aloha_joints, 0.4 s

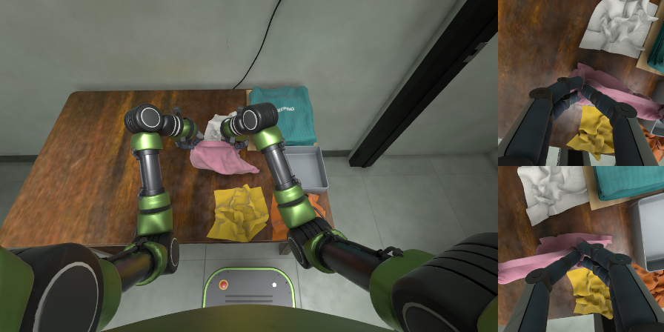R joints -25 18 103 28 -84 123, 573 46 195, 27 2 -96, -13 -99 -5, 0, tips 0 -8 146, 12 4 147, -12 5 147. L joints 7 11 112 43 -99 106, 573 202 196, 27 -1 -96, 22 -97 7, 0, tips 0 8 146, 12 -5 147, -12 -5 147. Torso joints 621. Base. Head 0 60. Camera 100 1 859, 50 0 -87, 0 -100 0
[0.125, 0.195, 1.952, 0.748, -1.725, 1.858, 0.00, 0.000, 0.008, 0.146, 0.012, -0.005, 0.147, -0.012, -0.005, 0.147, -0.428, 0.307, 1.795, 0.495, -1.467, 2.151, 0.00, 0.000, -0.008, 0.146, 0.012, 0.004, 0.147, -0.012, 0.005, 0.147, 0.621, 0.000, 0.000, 0.000, -0.001, 1.049]

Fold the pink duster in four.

[0.194, 0.302, 1.951, 0.775, -1.778, 1.883, 0.00, 0.000, -0.004, 0.140, 0.012, 0.005, 0.143, -0.012, 0.004, 0.143, -0.471, 0.439, 1.741, 0.460, -1.493, 2.178, 0.00, 0.000, 0.005, 0.140, 0.012, -0.005, 0.143, -0.012, -0.004, 0.143, 0.621, 0.000, 0.000, 0.000, 0.002, 1.049]
